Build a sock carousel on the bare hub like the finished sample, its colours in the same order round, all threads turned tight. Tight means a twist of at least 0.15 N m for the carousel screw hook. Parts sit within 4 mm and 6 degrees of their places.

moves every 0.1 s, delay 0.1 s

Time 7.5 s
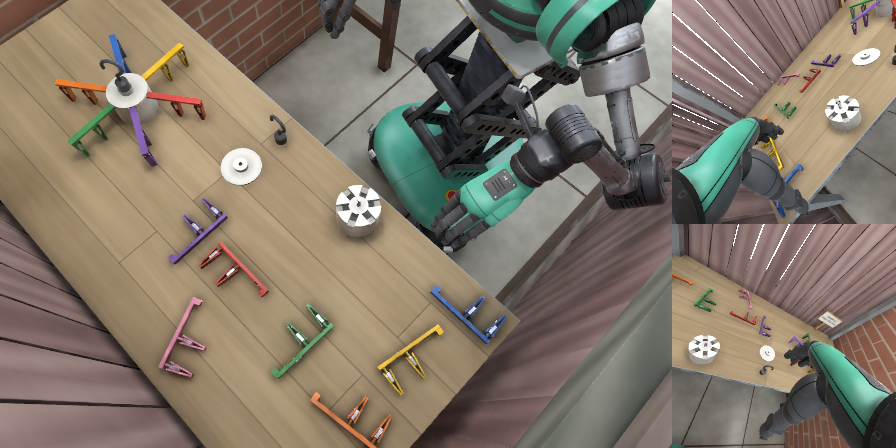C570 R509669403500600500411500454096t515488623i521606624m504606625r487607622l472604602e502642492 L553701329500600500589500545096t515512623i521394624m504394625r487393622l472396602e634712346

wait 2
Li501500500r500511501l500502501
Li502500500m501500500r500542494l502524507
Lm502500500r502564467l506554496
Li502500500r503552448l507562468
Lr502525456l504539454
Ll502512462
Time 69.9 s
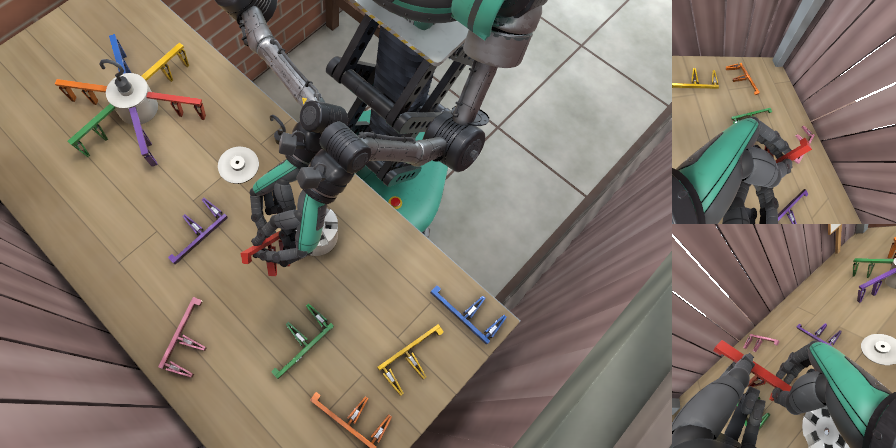C570 R471715325506561421407532518012t516534625i522561626m504561626r490540566l479539560e455687434 L465701316411546493468451581002t514458623i521441627m504439626r490460566l478461560e555721374

Rt500504500i499496500m500493498
Rt500506499i499495499m500492497 Lt500498501m500507499
Rt500509498i499494498 Lt500497501m500508498
Rt500511497m501493496 Lt501495501m500509498
Rt500513496m502494496 Lt502490498m501510496
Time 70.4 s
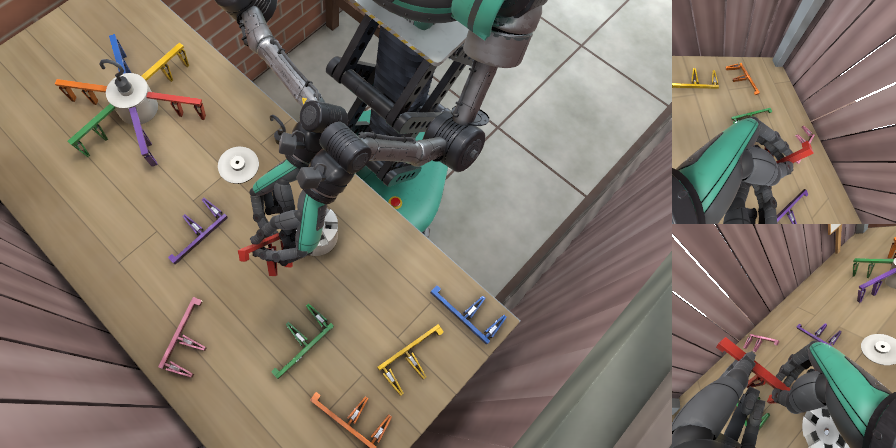C570 R471715325506561421407532518010t516533625i521558626m503557626r490540566l479539560e455687434 L465701316411546493468451581004t514461625i521443626m504441627r490460566l478461560e555721374

Lt502490497i500506498m501508497
Lt501497499i500502500m500502499
Lt500501500i500499500m499499500
Rt498501499i501499499m498500500 Lt500502500i499499500m499498500
Rt498502499i501498499 Lt500502499i499498499m500498499
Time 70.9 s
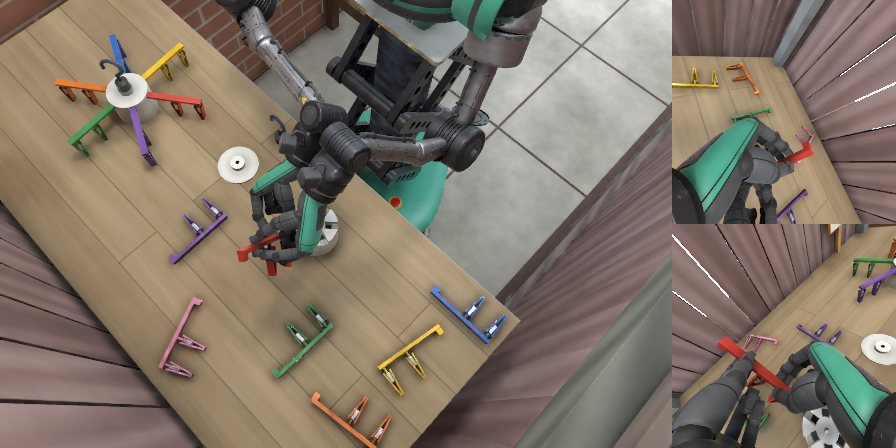C570 R471716325506561421407532517009t516534625i521559626m505558625r490540566l479539560e455687434 L465701316411546493468451581006t514462626i521442627m503440627r490460566l478461560e556721374

Rt498504499m498500501 Lt500503499i499498499m500498499
Rt498506498i500496499m498499500 Lt500507499i500495499m500495499
Rt499508498i500495499m499497500 Lt500511500i501491500m501490500
Rt500510497i499494499m501495498 Lt501514500i502487500m502486499
Lt501512500i502489500
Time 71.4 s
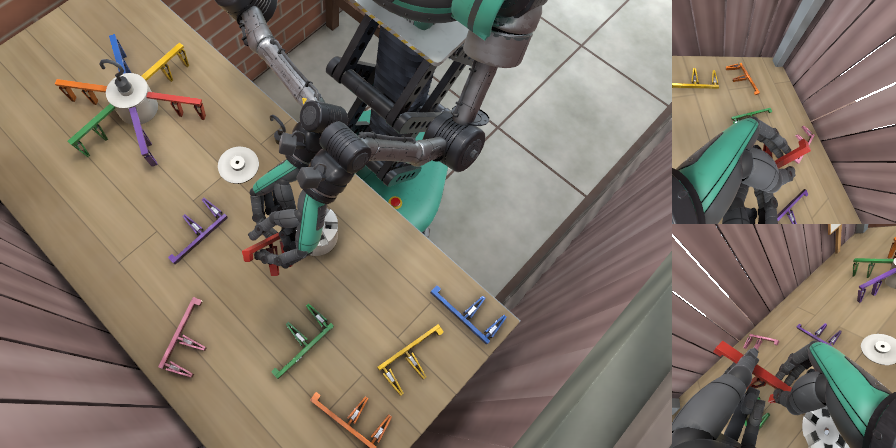C570 R471716325506561421407532518011t514534624i522559626m502560626r490540566l479539560e455687434 L465701316411546493468451581023t514471625i521435626m504432626r490460566l478461560e555721374

Li502493500m502495500
Lm501500500
Rt500503500i500499499m501499499
Rt500505499i500501499m502498498
Rt501506499i500502499m502497497 L503498500
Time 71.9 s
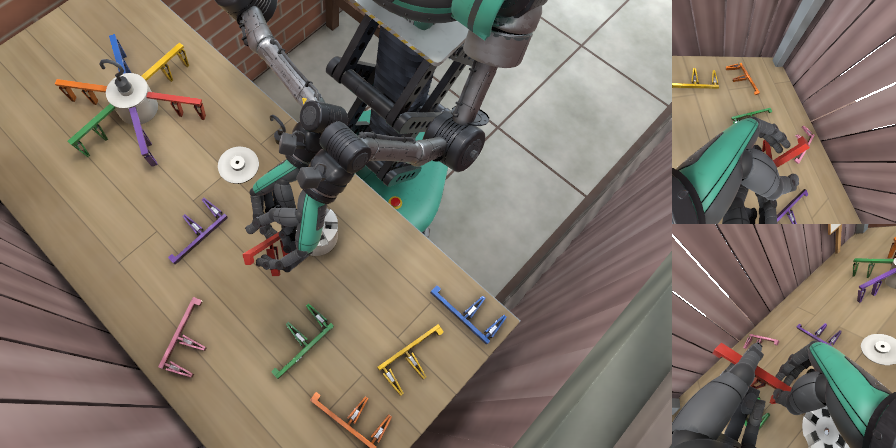C570 R471716325506561421407532518011t514533625i521559626m504559626r490540566l479539560e455687434 L465701316411546493468451581040t515481625i523426626m506426626r490460566l478461560e555721374

Rt501509498i500500499m502496497 L519490502
R500498503502498501500t501509498i500497500m500494498 L539483502499502499500
R501490517509492505500t501510497i500494500e485488506 L553488498496508495500
R502483532516484510500e475481511 L557500492492515490500
R503486540521480513500e472476513 L556512487489520485500
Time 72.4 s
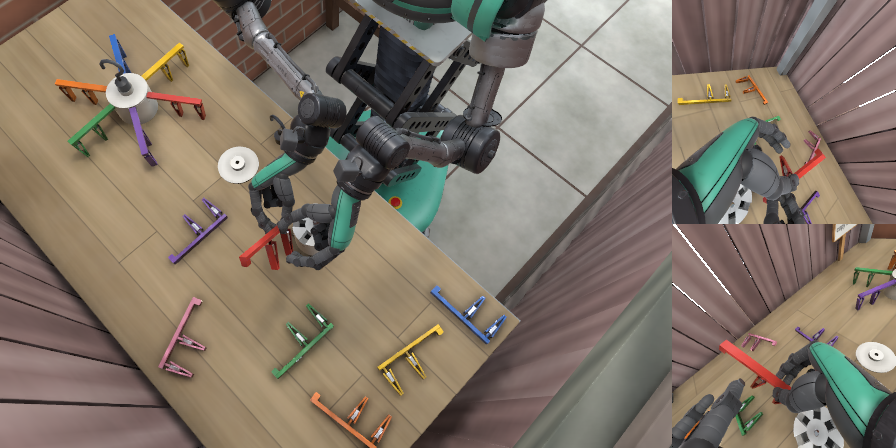C570 R471713329509568427405527513010t516535625i521561626m505559625r490540566l479539560e453685435 L481697315413550497472456585040t515481625i523425626m506426625r490460566l478461560e563722373

R503495541522479514500t498501499i499496498m498499500e476478513 L554520485487524482500
R502501541523479514500i499498499e480482513 L553524483487525481500
R503503541523479514500i499498499m498498501e484485512 L553524483487525481500
R504506541523479514500t500505498i500497498m499497500e487486510 L552524484486525481500
R504508541523479514500t500508497i500496498m500497500e489487509 L552523485486526482500
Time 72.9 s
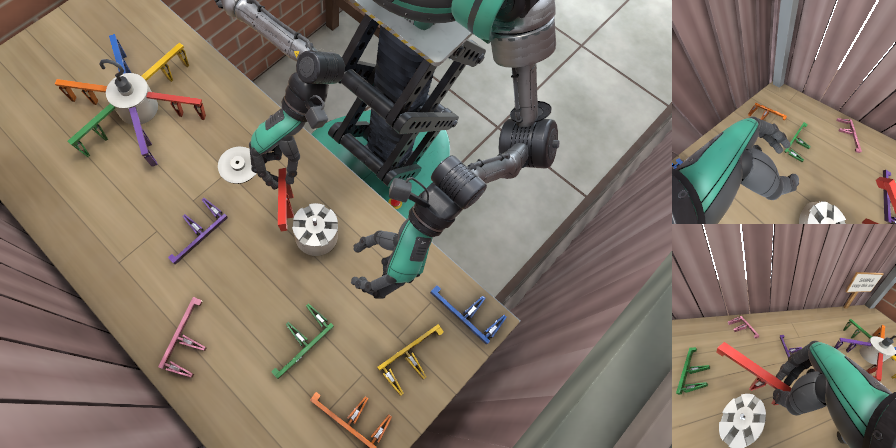C570 R472713352510592462402504482011t514533625i520560626m503559626r490540566l479539560e441675442 L510709308436576515502482598040t515481625i523425626m506426625r490460566l478461560e591719371

R503516541523479514500t501510497i501495498m502497499e491491508 L552524485486526481500
R503526538522480513500e493496507 L552525485486525481500
R502535526516486509500e497504504 L551525485486525481500
R500537512508493504500t500503501i499498501m500499498e501511502 L551525485486525481500
R500526504503498501500t500504501i498496500m500500498e501509501 L551526486486526481500
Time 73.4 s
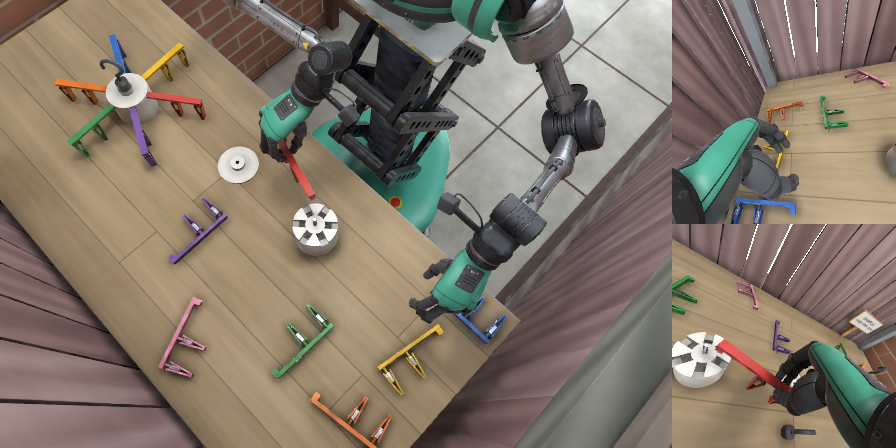C570 R473725370497600497412496453010t514534624i522559625m504559627r490540566l479539560e437672446 L538723300472595514543499590040t515481625i523425626m506426625r490460566l478461560e610711374

Rt500506500i498495499 L549527487487525482500
Rt501508499i499494498m500499498 L539532490489519486500
Rt502510497i500494498m500497499 L527534493492513490500
Rt502510496i501495498m500496499 L514524497496507494500
L505509499
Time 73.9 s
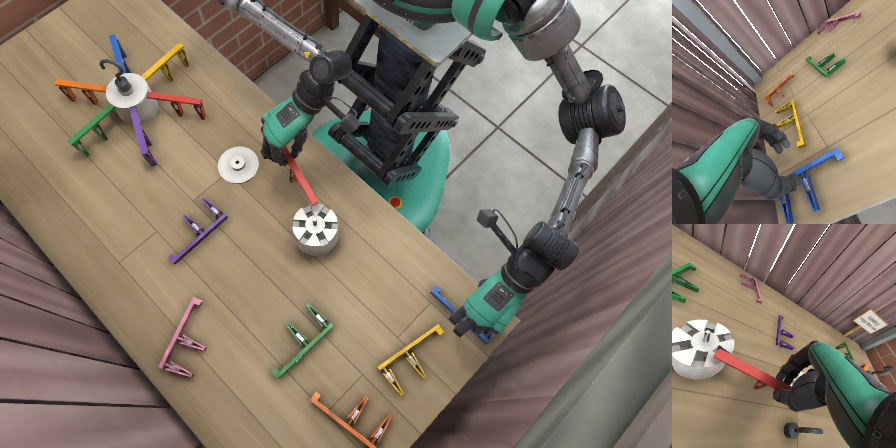C570 R473730371497600498412496452010t514534626i520559626m504560625r490540566l479539560e437675446 L559739293499600500571501571040t515481625i523425626m506426625r490460566l478461560e618707380

L500501500
hold
Rt500502499i500499499m500498500
Rt500503499i500498499m500497500
R500502499499501499500t501505499i499497499m500496500 L495504505t500494500i500506500m500505500
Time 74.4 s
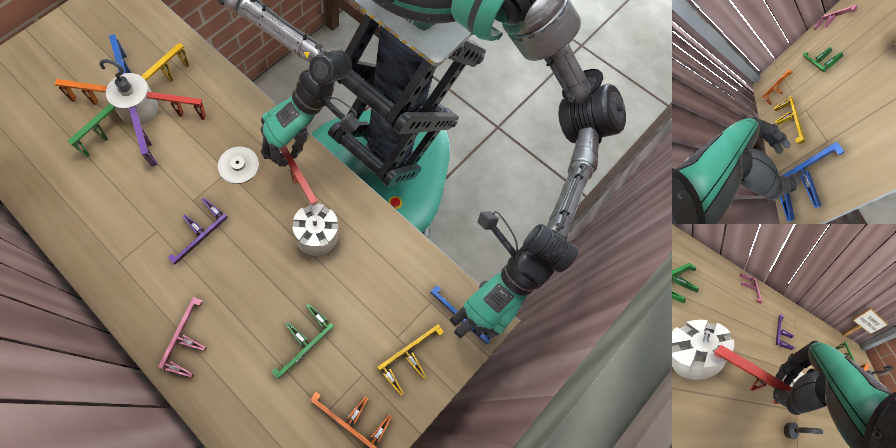C570 R473730371497600498412496452011t514533625i521559625m504559625r490540566l479539560e437675446 L559740293500600500571500570040t515481625i523425626m506426625r490460566l478461560e619708380

R499505498498502498500t501507499i499496499m500495500 L487511512
R498508497497503498500t502509498i499495499m501495499 L481518519t500494500i500506500m500505500
R498508497496504497500t502511497i500494499m501495498 L478519521t500495500i500505500m500505500
R498508497496503498500 L483519517t501493498i500505499m500504499
R498507498 L491518509t500498500i500502500m500502500
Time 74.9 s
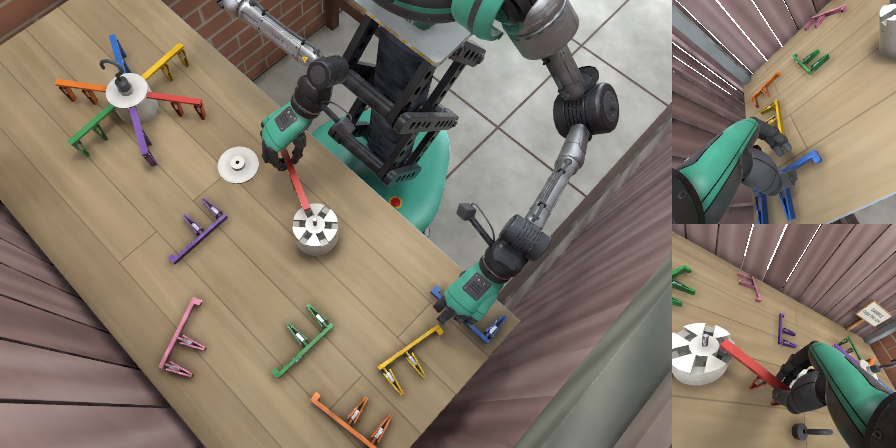C570 R473733369500600493410497456010t516534625i521559626m505557626r490540566l479539560e437677447 L552747301500600500571500570025t515473625i523433626m506433626r490460566l478461560e618711384

R498507497t499502499i500499499m499501499 L498515502t500494499i500504499m500503499
R498507497t499503499i501500499m498503499 L500511499t501488497i499507498m500506498r500500497l501500497
R498508498t499505498m498504499 L500507500t500501500i500499500m501500500r500500501l501500500
R499509500t499507498i501498499m499502499 Lm500498501r500500501
R500509501t500508498i500496499m500499499 Li501495501l500500502
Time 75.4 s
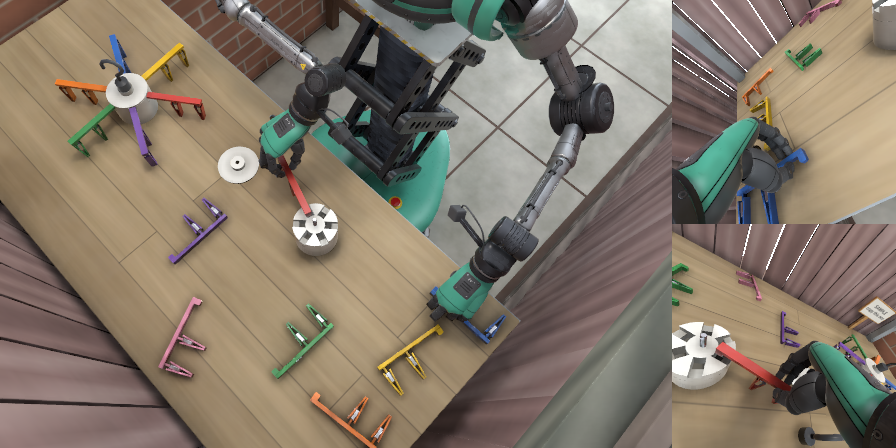C570 R471737368500600492410497457012t515535624i522561626m503561625r490540566l479539560e438679447 L550753302500600500571500570013t516466623i523438625m506437624r490460565l479461558e617713386

R501508501t500508498i499493498m502495499
R501506500
hold
Rt499501500i499498500m500497500
Ri499496500m500495500
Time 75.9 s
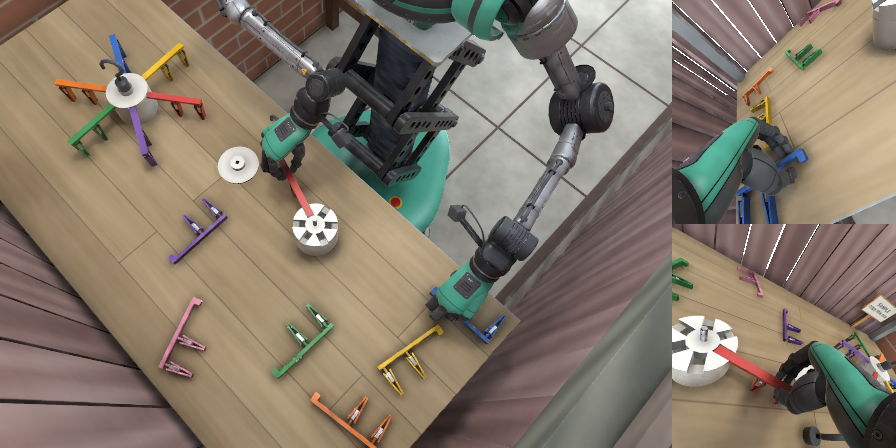C570 R472740368500600492410497457010t514535624i521560626m504560625r490540566l479539560e438681447 L550753302500600500571500570022t515471624i524435625m506434625r490460566l479461560e617713386

Ri499495499m499493499
Rt500504499i499494498m500493498 Lt501488499i498505500m498506500
Rt501507498i500494498m500493497
Rt501511497i500496498m501495497 Lt501487499i498505500m498507500
Li499506500m500504500
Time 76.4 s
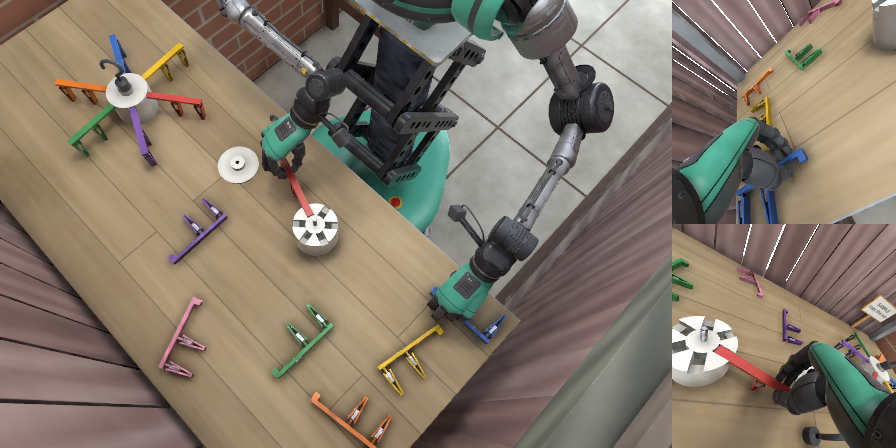C570 R472740368500600492410497457010t514532625i521557625m503556626r490540566l479539560e438681447 L550753302500600500571500570007t516462623i522439625m504439625r490460566l479461560e617713386

Lt501494500i499504500m500505500
Lt501492499i499506500m501507499
Lt501489497m500509497
Lt501486495i499507499m501510496
Lt500487495i499509497m500509495
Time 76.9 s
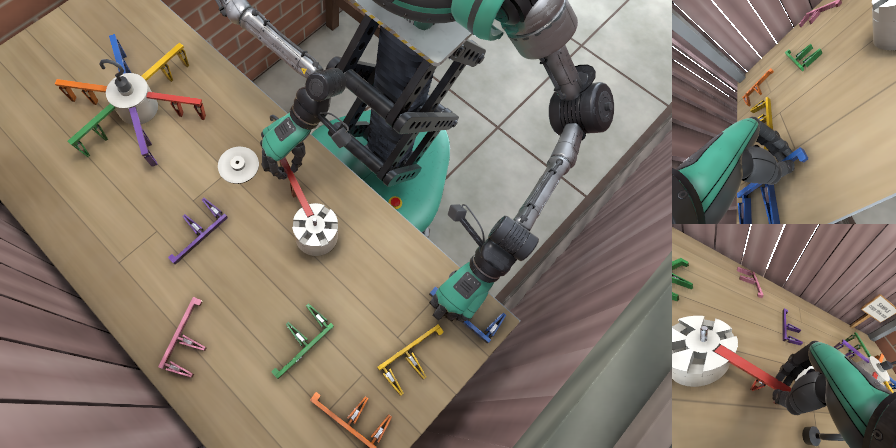C570 R472740368500600492410497457010t514532625i521557625m504557625r490540566l479539560e438681447 L550753302500600500571500570003t516460625i521441627m504442627r490460566l479461560e617713386

Lt499488495
hold
hold
hold
Rt500502500i500501500m500501500 L500484500
R500497500t500501500i500499500m500499500 L498467502501501501500
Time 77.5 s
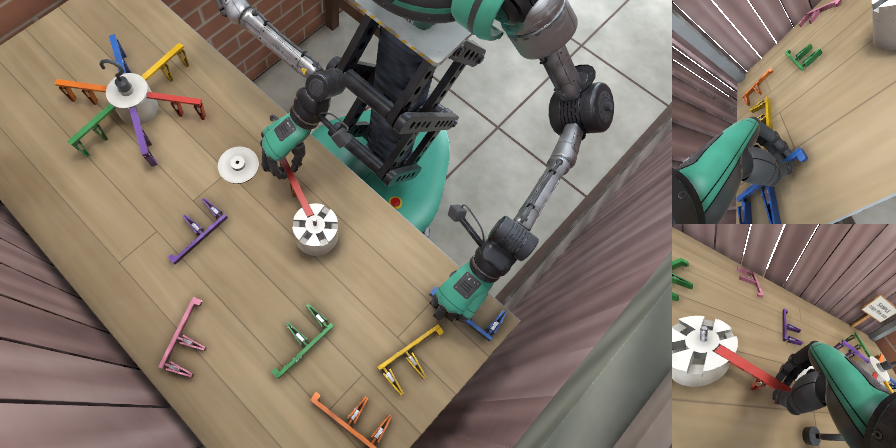C570 R472740368500600492410497457010t514532625i521557625m504557625r490540566l479539560e438681447 L550753302500600500571500570003t515461624i520442626m503443626r490460566l479461560e617713386

R500483500t500499500i500501500m500501500e498490499 L488456510502506507500
R499469500500498499500t500498500i500501500m500501500e495485501 L478456520504512513500
R496463497497489497500t500498500i500502500m500502500e487481511 L469457528506516518500
R493465493495480496500t500497500i500503500m500503500 L464460533507519521500
R489469490494473495500t500493499i501509500m501509500 L459465536508521523500
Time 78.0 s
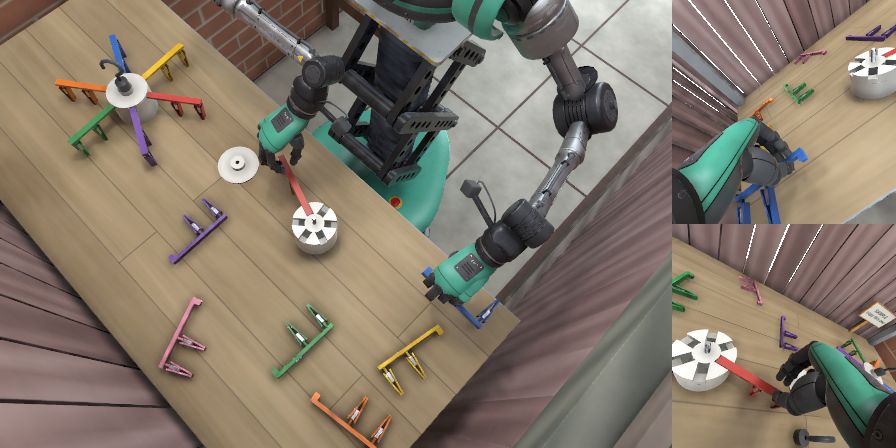C570 R471730367502600491413498451014t514530625i521559625m504559626r490540566l479539560e436676449 L542733309484599506580509560003t515461624i520442626m503443626r490460566l479461560e617711384

R488473489493469494500t501493499i502509500m501510500 L457469536508522524500
R488476488492468493500i502508500m502508500 L456472536509522525500
R488477488492468493500t501498500i502504500e486492530 L456474537509522525500
R488477488492468493500 L456474537509522525500e466519496
R488475487492468493500 L455474537509522525500
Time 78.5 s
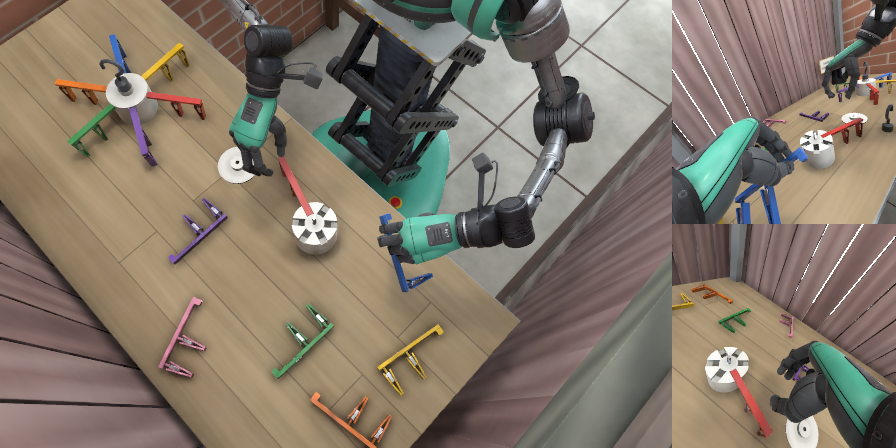C570 R466717361519597486449498414032t515523624i523570625m506570626r490540566l479539560e426670464 L519717329453583531587538530003t515461624i520442626m503444626r490460566l479461560e608717382

R487476486492469493500 L454475536509522526500
R486475485492469493500 L454476536508522526500
R486477485492469493500 L454480537508522525500
R487476485492469492500 L454484537508522524500
R488477486492468493500 L454489536508522524500
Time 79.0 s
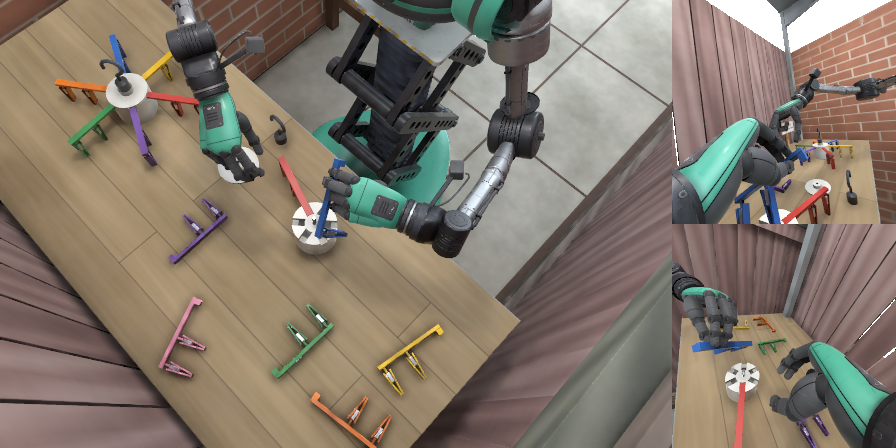C570 R461704354538592490502489401032t515523625i524570625m506570626r490540566l479539560e425670466 L496703349441551563569572506003t516461624i520442626m503444625r490460566l479461560e586726381

R490479486492469493500 L456493534508520523500
R497491488493472494500 L472497522505513515500
R504503491494478495500 L490499509
R506506495497487498500
L502499500500499500500
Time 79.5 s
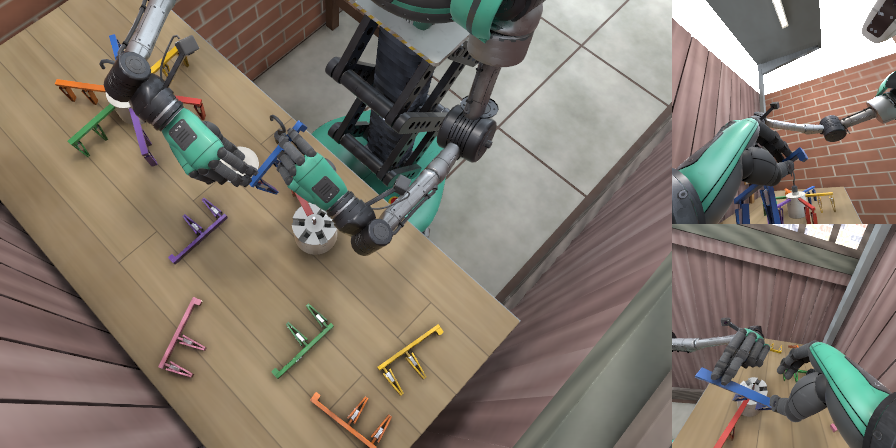C570 R458697349552586503547474416032t515523625i524570625m506570626r490540566l479539560e436674447 L479699364450527582545589499003t516461624i520442626m503444625r490460566l479461560e564728382

hold
R499501501
hold
hold
L501500499
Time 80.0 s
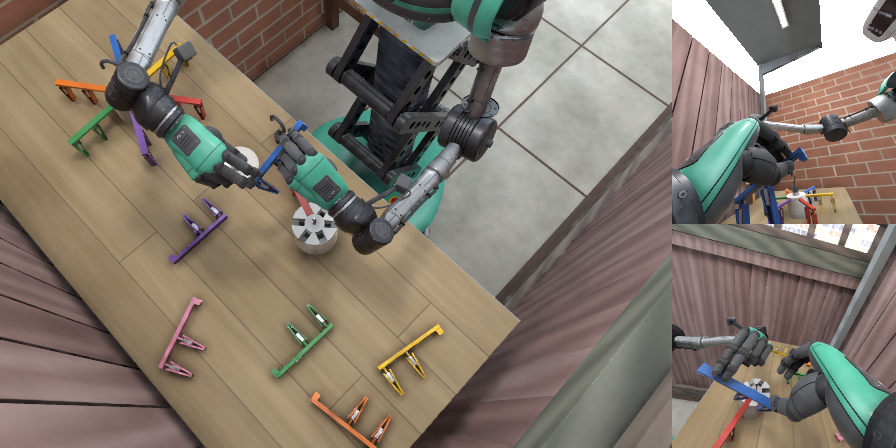C570 R459698348551586504551474418032t515523625i524570625m506570626r490540566l479539560e438674445 L479698364449526582545589499003t516461624i520442626m503444625r490460566l479461560e565728382

R501500500 L501501499
hold
hold
hold
R502515506499497498500
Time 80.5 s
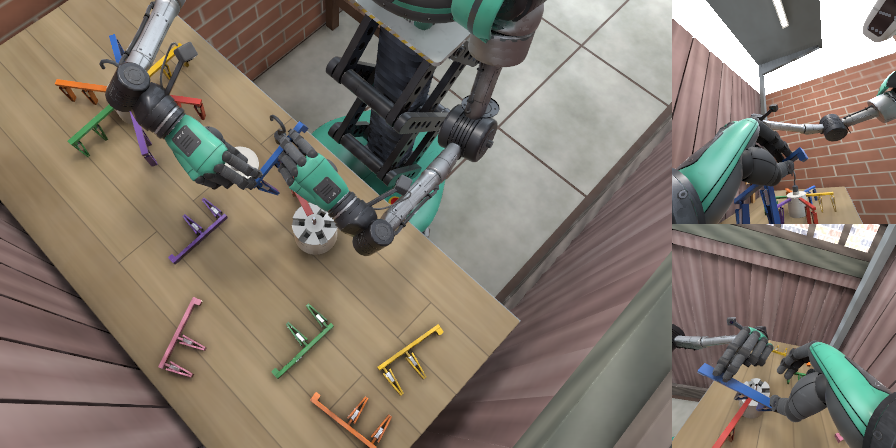C570 R459698348551586504551474418032t515523625i524570625m506570626r490540566l479539560e438674445 L479699363449526582545589499003t516461624i520442626m503444625r490460566l479461560e565728382

R504528511499495497500
R505528510
R506517506e498508507
R506511503
R505507501
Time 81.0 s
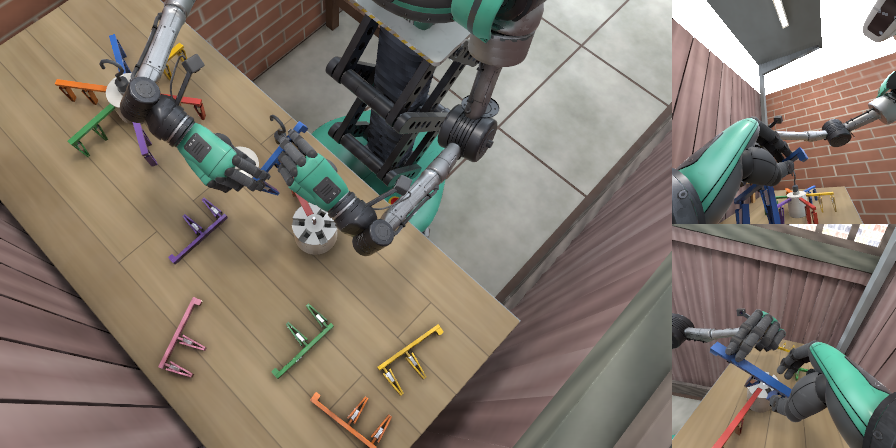C570 R462708352553584506554472421032t515523625i524570625m506570626r490540566l479539560e438680448 L479699363449527582545589499003t516461624i520442626m503444625r490460566l479461560e565727382

R503504500
R501501500
L500499500
hold
hold
hold
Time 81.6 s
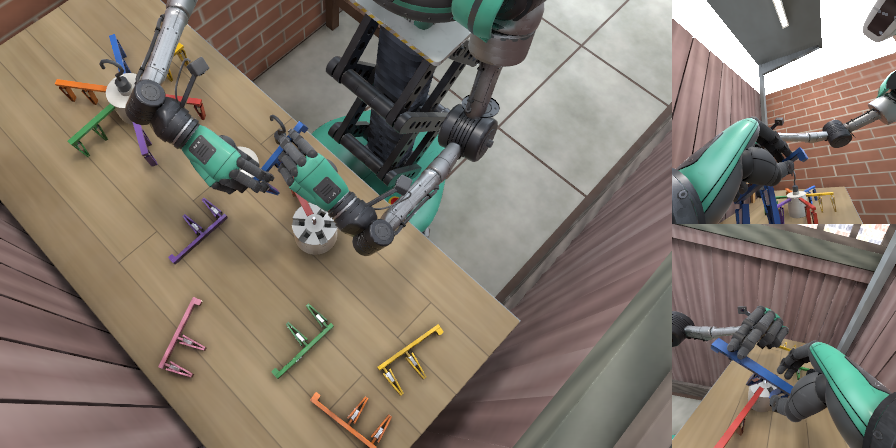C570 R463710352553584506554472420032t515523625i524570625m506570626r490540566l479539560e438681448 L479699363449526582545589499003t516461624i520442626m503444625r490460566l479461560e565727382

R500499500
R500498500
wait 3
R501500500
hold
R501501500
hold
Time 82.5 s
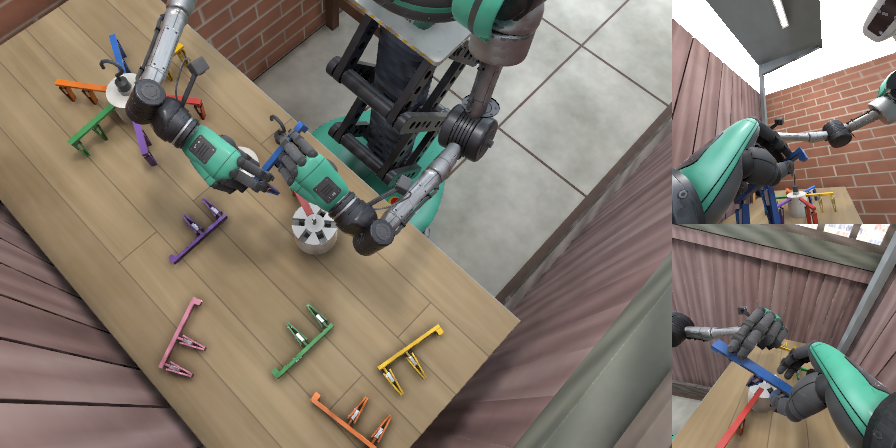C570 R463710352553584506554472420032t515523625i524570625m506570626r490540566l479539560e438681448 L479699363449527582545589499003t516461624i520442626m503444625r490460566l479461560e565727382

hold
hold
Rt501512500i498495501m498494501
hold
Ri498495501m498493501
Ri499494500m500492499
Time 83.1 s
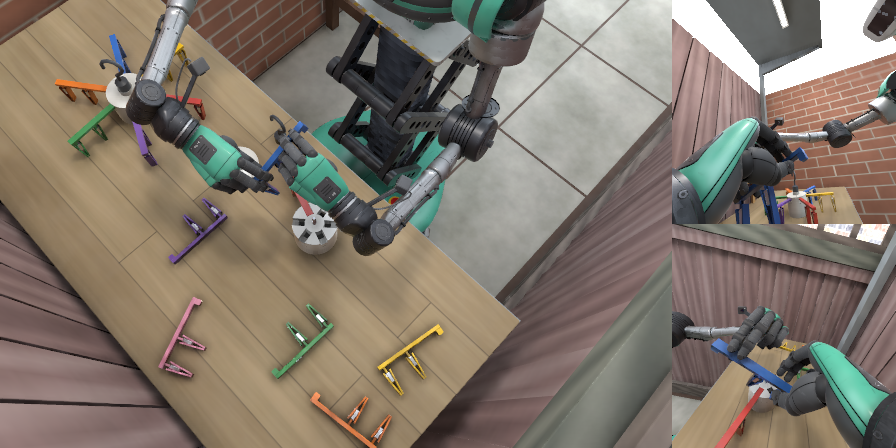C570 R463710352553584506554472420018t516533625i522566626m504565627r490540566l479539560e438681448 L479699363449527582545589499003t516461624i520442626m503444625r490460566l479461560e565727382

Ri499492499
hold
Rt500503499m500495497
Rt499505498i500497499m499493496
Rt499506498i500495499m499493496
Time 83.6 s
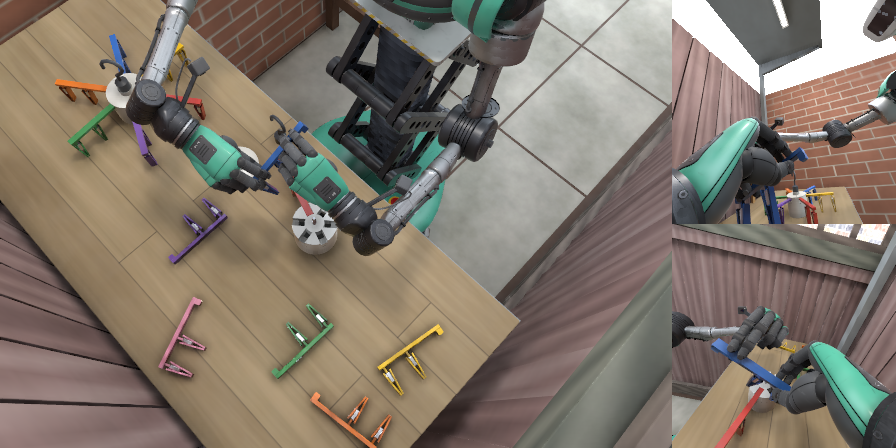C570 R463710352553584506554472420011t516533625i521560626m504559625r490540566l479539560e438681448 L479699363449527582545589499003t516461624i520442626m503444625r490460566l479461560e565727382

Rt499508498i501495499m500493497
Rt499511497i501494498
Rt500513496m502494498
Lt499497499i500506498m501500500
Lt500499500i500502500m501500500
Lt500501500i500499500m500499500
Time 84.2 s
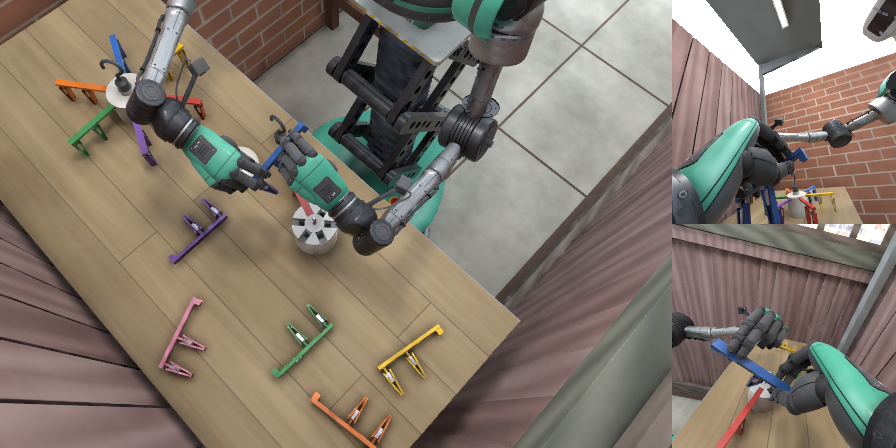C570 R463710352553584506554472420010t516534624i522558625m505558625r490540566l479539560e438681448 L479699363449527582545589499004t515462625i520442626m504443626r490460566l479461560e565727382

Rt498503500i497500500m499500500 Li500498500m499499500
Rt498504500m498500500 Lt500501500i499498500m499498500
Rt498506499i497499500m498500500 Lt500502500i499497500m499498500
Rt498508498i499497499 Lt500506500i500495500m500494500
Rt499510497i501496499m500497499 Lt500511499i502491499m501489499
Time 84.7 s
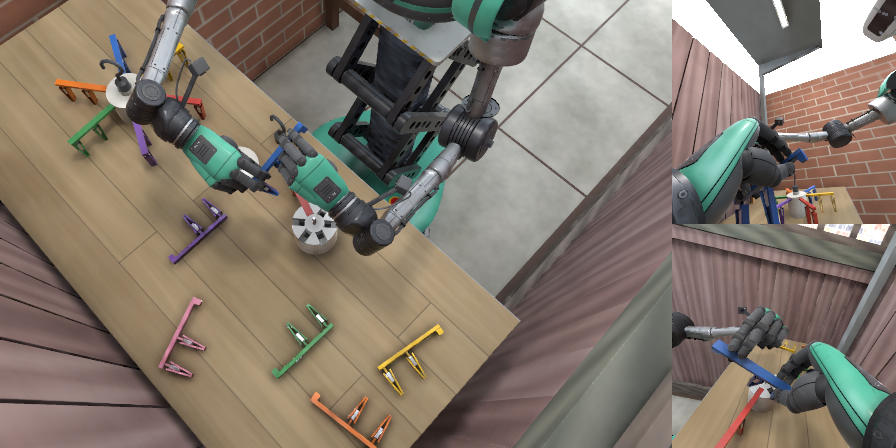C570 R463710352553584506554472420011t514534625i519560626m503560626r490540566l479539560e438681448 L479699363449527582545589499009t515464625i519439626m503441626r490460566l479461560e565727382

Rt500510497i502494498m501495498 Li503493499m502492499
Li503496499m503496500
hold
Rt500502499i500498500m502497499 Lm501500500
Ri499498499m502495498 L502499497i501500500
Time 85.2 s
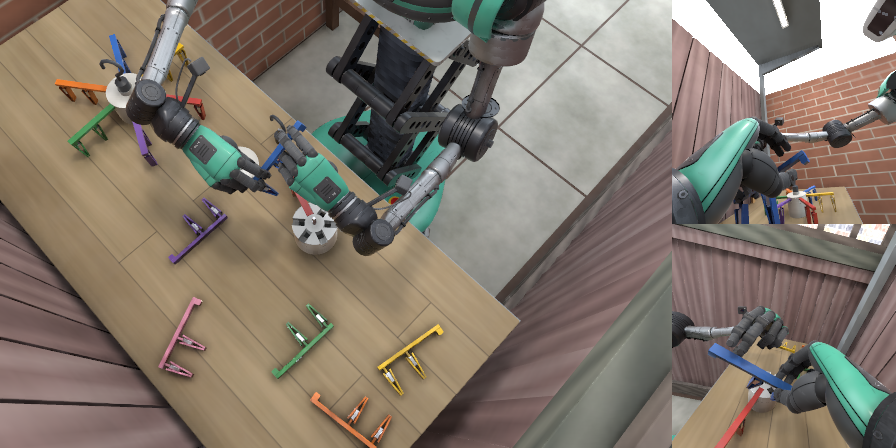C570 R463710352553584506554472420010t514535625i521559626m503560626r490540566l479539560e438681448 L479699363449527582545589499027t515474624i523432625m506432625r490460566l479461560e565727382

Rt500504498i499497499m502493497 L511494483
Rt501506497i499496498m501492497 L520489467499499498500
Rt501509497m500492497 L521488463496494492500
Rt501512496m499493497 L517492468492489485500
L510496477489484479500
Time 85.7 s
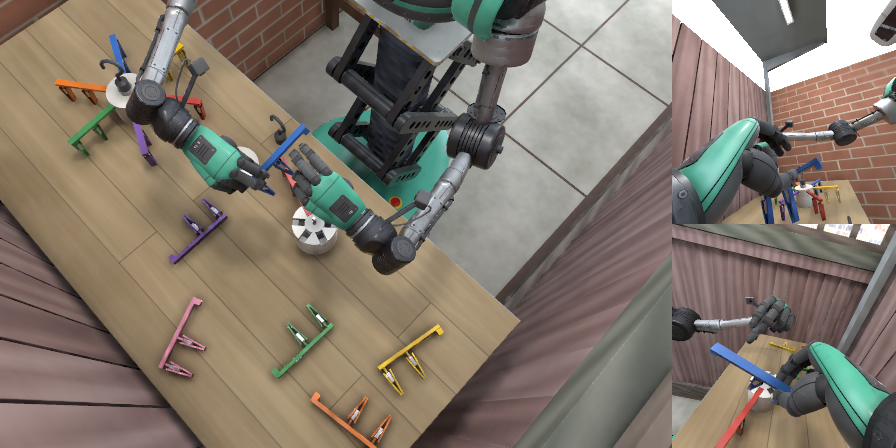C570 R463710352553584506554472420010t515532624i520558625m505557625r490540566l479539560e438681448 L486695351447533578552585498028t515474624i524432625m506432625r490460566l479461560e567724376

L504498485488482477500
L501499488487481476500
L500500488487482476500
R500499500t499504501i501499501m500503501 L500500488487482476500
Rt499506501i502499501m500504501 L499500488487481476500
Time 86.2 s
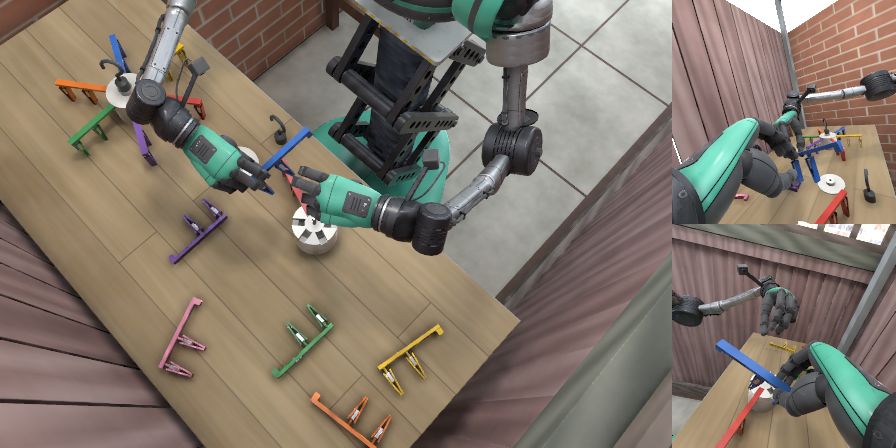C570 R463710352553584506554472420010t515533624i520559625m504557625r490540566l479539560e438681448 L488697341450571550582557503028t515474624i524432625m506432625r490460566l479461560e582718368

Rt499508500i502498500m500505501 L499500488486481476500
Rt500509499i502496499m500501500 L499501488486482476500
Rt501510497i500494498m500497499 L498502488487482476500
Rt502509496i498495498m500492498 L498502488487481476500
L498502487487481476500
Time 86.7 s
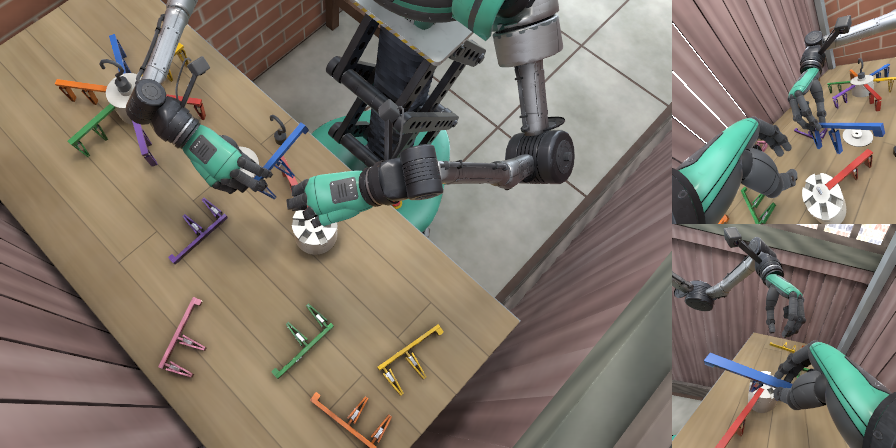C570 R463710352553584506554472420010t514536626i523560626m504563626r490540566l479539560e438681448 L488699334476596517595520524028t515474624i524432625m506432625r490460566l479461560e589705356

L498501488488482477500
Rt500500499i499497499 L498500492492489485500
Rt500501499i499496498 L499500498496496495500
Ri499495498
Rt500506498i499494498
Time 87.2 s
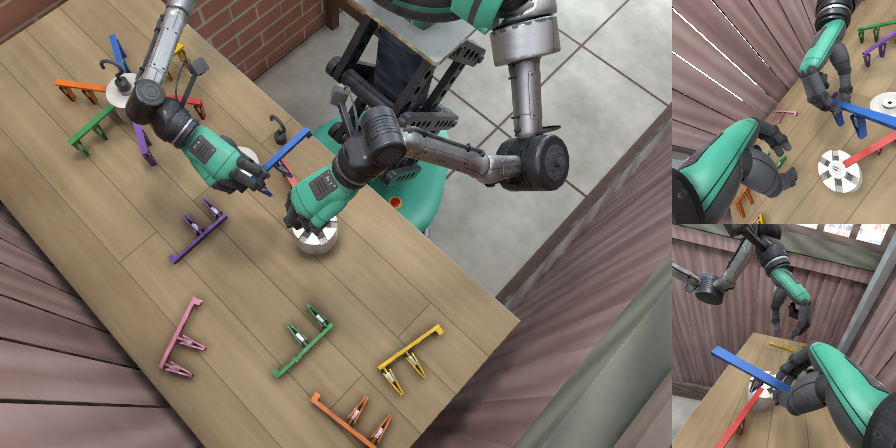C570 R463710352553584506554472420011t514532625i521558625m504558626r490540566l479539560e438681448 L488700329500600500591500541028t515474624i524432625m506432625r490460566l479461560e581696348

Rt501509498 L500499500500500500500
Rt501513497i501496499 L500499500
B502500502
B507501510
Rt499504499i499500500 B515503522
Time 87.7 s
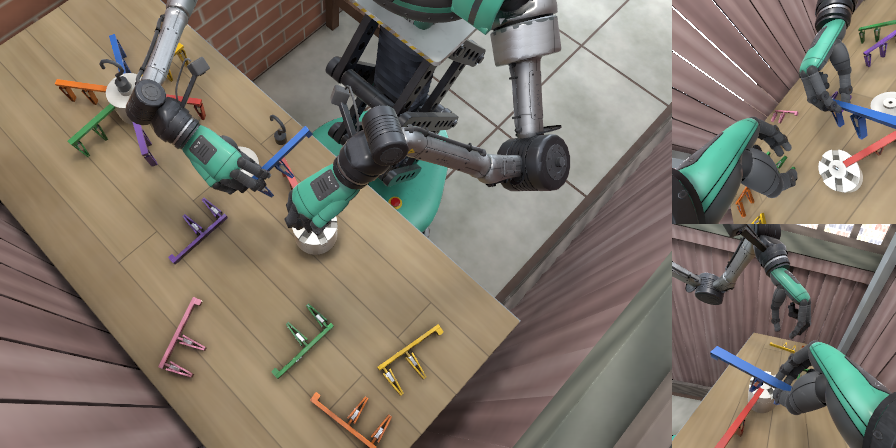C570 R463710351553584506554471421010t515534625i521558625m504559626r490540566l479539560e438681448 L488699329500600500591500542028t515474624i524432625m506432625r490460566l479461560e582696348

Rt500505499 B522504533
Rt500506499i499499500 B528505542
Rt500508498i500497499 B533507549
Rt500510498i500495499 B536508554
Rt500511497i501494498 B536508555
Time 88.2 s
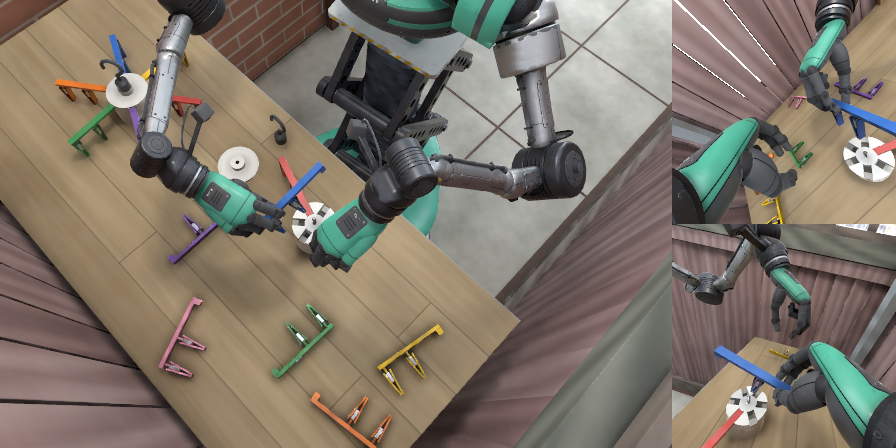C570 R471710330552584513564471429010t515534625i521560626m504559626r490540566l479539560e433681426 L499700311500600500584500554028t515474624i524432625m506432625r490460566l479461560e588696344

B535507554
B533506549
Rt499502499i499499500 B528505542
Rt499503498i498498499 B521504532
Ri498497499 B514503521
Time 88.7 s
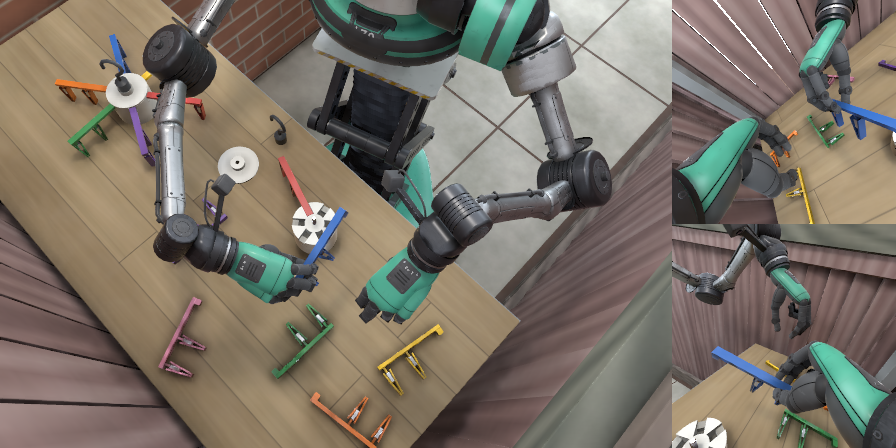C570 R485710306549584523576472441011t515533625i521560626m504559626r490540566l479539560e431681392 L516700292500600500573500568028t515474624i524432625m506432625r490460566l479461560e598696340

Rt500507497i499495498 B507501510
Rt500509497
Rt500511497i501494499
hold
hold
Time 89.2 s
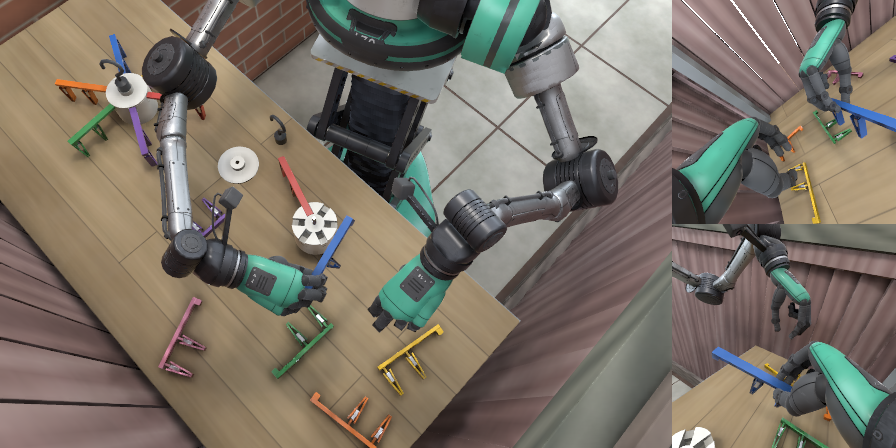C570 R488710303548584524577471443010t514534624i521559626m504558626r490540566l479539560e431681385 L519699290500600500572500570028t515474624i524432625m506432625r490460566l479461560e600696339

hold
hold
hold
hold
R480511507496500512500 L506511499500488500500t500504500i500497500m500496500
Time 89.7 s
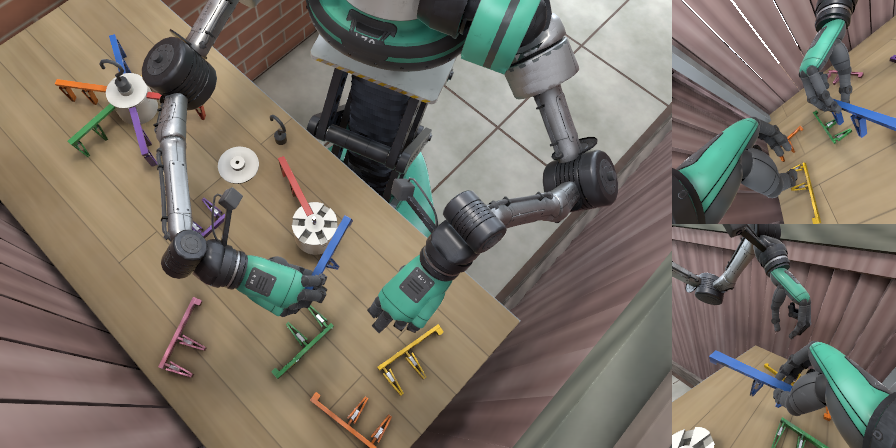C570 R488710303548584524577472443010t514534624i521558626m504559626r490540566l479539560e431681385 L519700290500600500572500570028t515474624i524432625m506432625r490460566l479461560e600696339

R460524514492500524500 L513523497500476500500
R449529517490500529500 L516528497500470500500i500497500
R453530517491499528500e471491524 L515527498499470500500
R468534511493499520500e482498517 L515528497500470500500
R486536505497499510500e494506509 L516528497500470499500
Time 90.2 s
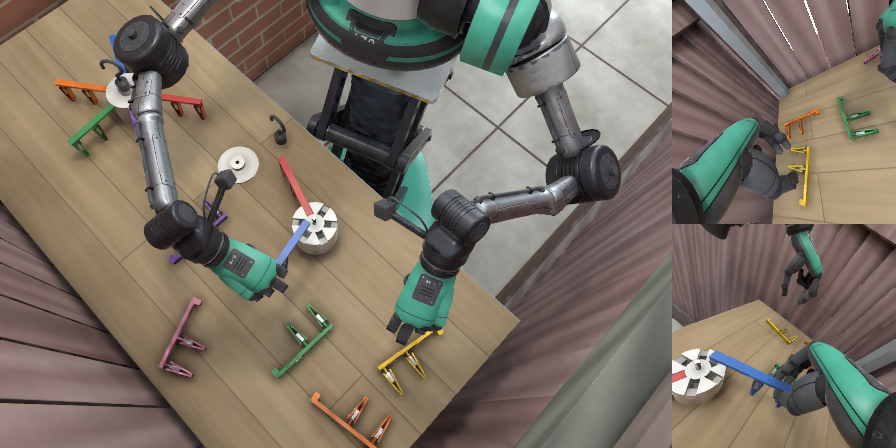C570 R466723309510599511584497446010t514534624i521558626m504559626r490540566l479539560e419678394 L525711289499600500536501593035t515478624i524428625m506428625r490460566l479461560e604699344

R497525502 L516528496500470499500
R500509500500500501500 L515528496500470499500
L515528497500470499500
L515528498500470500500
L516528497500470500500
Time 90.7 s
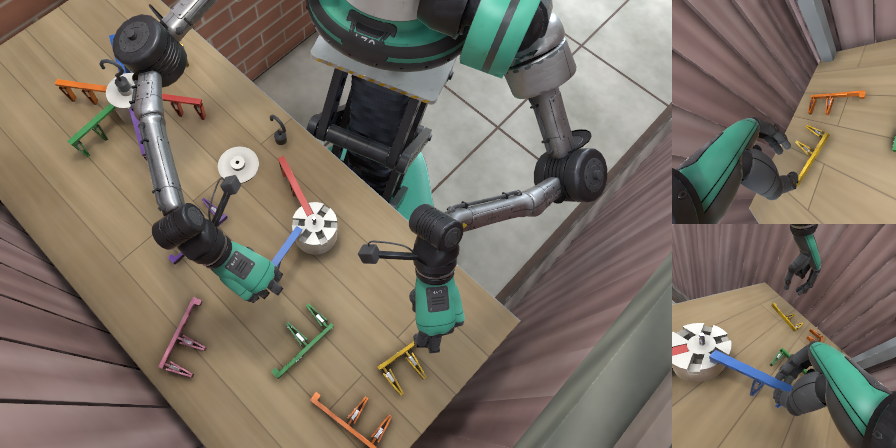C570 R464732310505599510584501447010t514534624i521558626m504559626r490540566l479539560e418680396 L533726286500600500483500598035t515478624i524428625m506428625r490460566l479461560e602706347

L515529497500471499500
L511533497500478499500
L507535499500486499500
L504524500500493499500
hold
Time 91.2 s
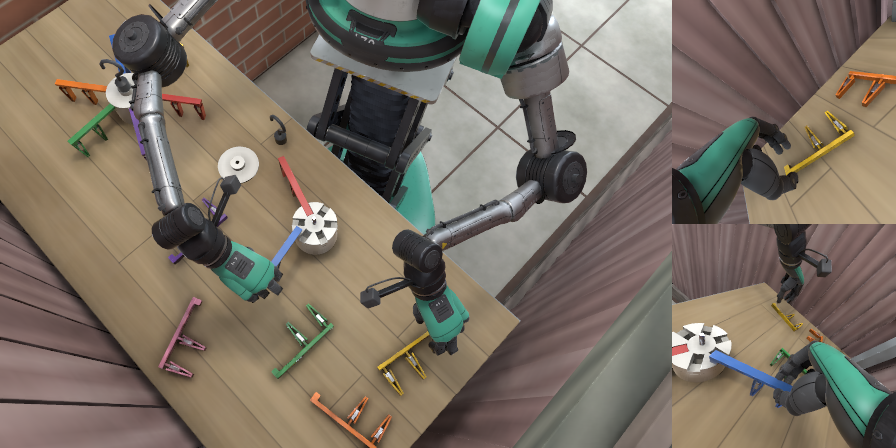C570 R464731310505599510584501447010t514534624i521558626m504559626r490540566l479539560e418680396 L539743285500600501446500584035t515478624i524428625m506428625r490460566l479461560e596712351

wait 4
R500500500 L500499500
hold
L500499500
hold
hold
R501503500503502497500
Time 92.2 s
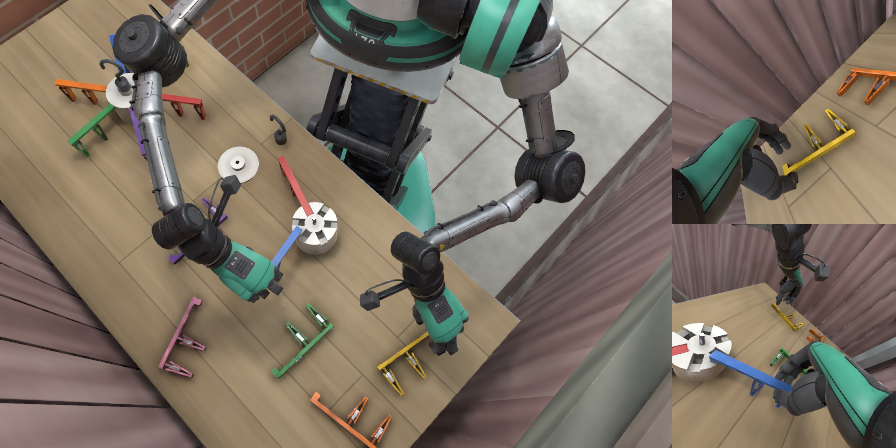C570 R464732310505599510585501447010t514534624i521558626m504559626r490540566l479539560e418680396 L539743285500600500446500584035t515478624i524428625m506428625r490460566l479461560e596713352

R501506500506503495500
R502508500508504494500
R501507500507503494500
R501504500504502496500
hold
